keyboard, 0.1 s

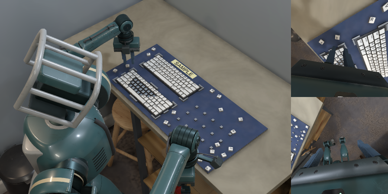R 36 1107 699, 0 100 0, -5 0 -100, 110. L -170 1327 1486, 0 100 0, 100 0 -6, 24. Base. Camera 1395, -5 72 69, 100 7 0

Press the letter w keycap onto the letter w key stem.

L> a3 f4 w8 q2
